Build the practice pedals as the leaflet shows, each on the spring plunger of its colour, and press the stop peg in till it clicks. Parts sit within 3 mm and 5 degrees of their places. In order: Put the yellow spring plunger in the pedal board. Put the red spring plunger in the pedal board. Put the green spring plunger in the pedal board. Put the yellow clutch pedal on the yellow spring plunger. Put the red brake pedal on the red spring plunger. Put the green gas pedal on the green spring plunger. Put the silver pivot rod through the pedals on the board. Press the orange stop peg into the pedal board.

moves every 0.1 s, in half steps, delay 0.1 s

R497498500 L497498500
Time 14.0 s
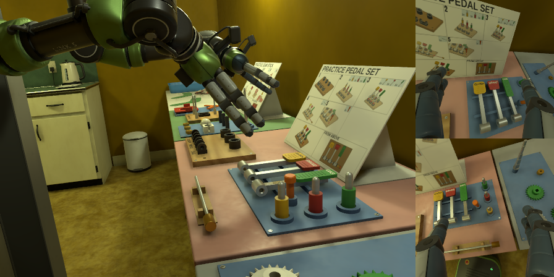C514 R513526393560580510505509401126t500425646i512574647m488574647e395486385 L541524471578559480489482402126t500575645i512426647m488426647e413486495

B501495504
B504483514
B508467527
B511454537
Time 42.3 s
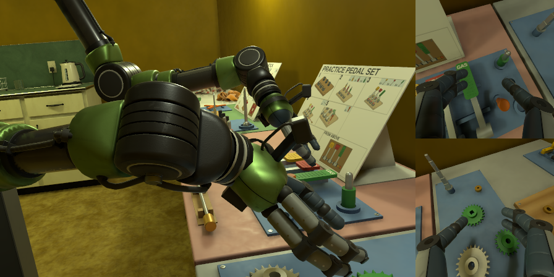C514 R532553331575565484479500402059t500461645i512537646m488537646e407520357 L552556411554582482466502406060t500539645i512462646m488462646e444510459

L543536425496514502500
L537540455497508500500
L526536478
L514522494
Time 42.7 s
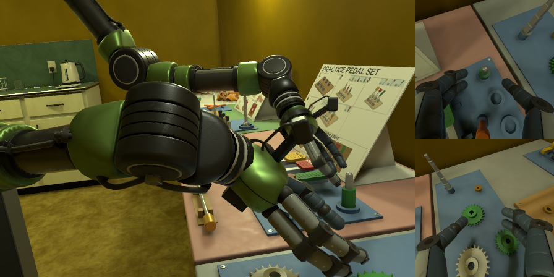C514 R532553331575565484479500402059t500461645i512537646m488537646e407520357 L559563400553582477460500408060t500539645i512462646m488462646e455503454

hold
hold
hold
hold
hold
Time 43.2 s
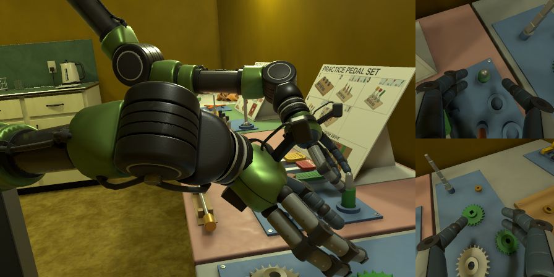C514 R532553331575565484479500402059t500461645i512537646m488537646e407520357 L560564400553582477460500408060t500539645i512462646m488462646e456502454

hold
L497500503
hold
hold
L499498501
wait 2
L510518496500502500500t500492500i500508500m500508500
L521536490t500488500i500512500m500512500
L521534490t500488500i500512500m500512500
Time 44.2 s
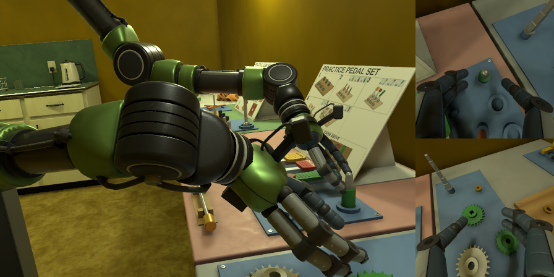C514 R532553331575565484479500402059t500461645i512537646m488537646e407520357 L561567399553582477459500409049t500534645i512467646m488467646e459500453

Lt500489500i500512500m500512500
Lt500489500i500512500m500512500
Lt500489500i500512500m500511500
Lt500498500i500501500m500501500
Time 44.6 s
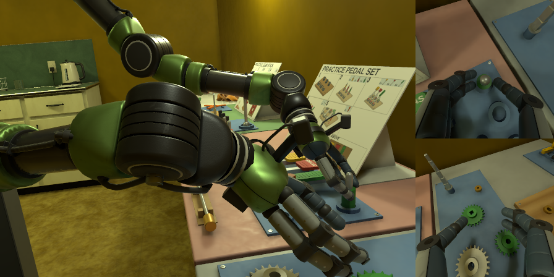C514 R532553331575565484479500402059t500461645i512537646m488537646e407520357 L563570399552582477459500409022t500521645i512481647m488481647e462497452

Lt500490497i500508498m500508498
Lt500481491i500514494m500515494
Lt500474487i500520491m500521491
Lt500477488i500519492m500521491
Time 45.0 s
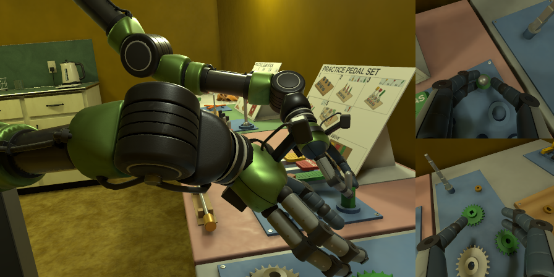C514 R532553331575565484479500402059t500461645i512537646m488537646e407520357 L563570399552582477459500409016t500516644i512484646m488482646e462497452

L499494501t500478489i500519492m500522491
L497478503t500478490
L494456506i500519492
L486430523t500480491i500515494m500523490
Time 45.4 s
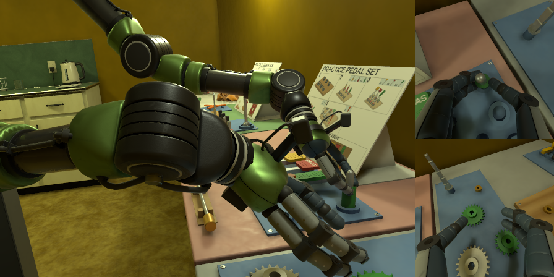C514 R532553331575565484479500402059t500461645i512537646m488537646e407520357 L563567399552582477459500409013t500514643i512487645m488482646e461498452

L478416546500496500500
L467428579501490501500
L457452603501482501500
L451476619503476503500
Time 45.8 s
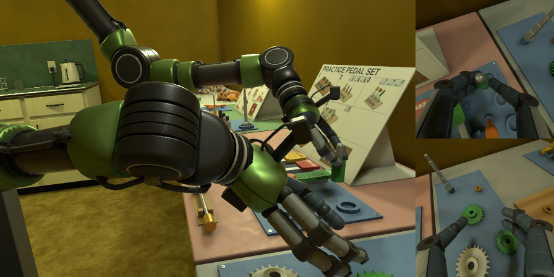C514 R532553331575565484479500402059t500461645i512537646m488537646e406520357 L558555410553582480464500407013t500514643i512487645m488482646e451506458

L446490623503472503500
L446496623503470503500
L445500624503470503500
L448498624503470503500
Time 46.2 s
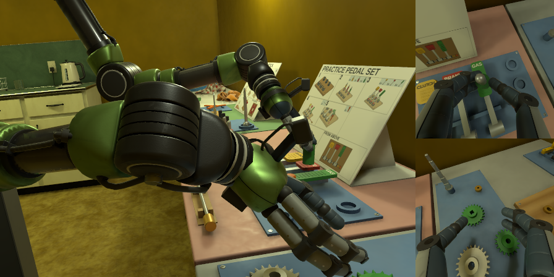C514 R532553331575565484479500402059t500461645i512537646m488537646e407520357 L549554431554583490480501402013t500515643i512487645m488482646e437514465

L448498624503470503500
L448498624504470504500
L446498623506470503500m500524489
L446498623506470503500
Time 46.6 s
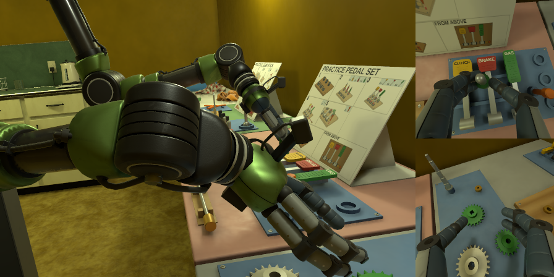C514 R532553331575565484479500402059t500461645i512537646m488537646e407520356 L540553453554584501497503400013t500515643i512487645m488482646e425518470

L446498623504468501500
L448498622503468503500
L448498622503470503500
L449498623504470504500
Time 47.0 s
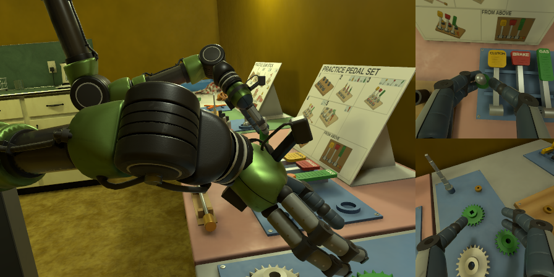C514 R532553331575565484479500402059t500461645i512537646m488537646e407520356 L531553474551585512515504401013t500515643i512487645m488482646e416520472

L448498624506472503500
L448500624506474503500
L449504620504478501500
L453510610501484501500
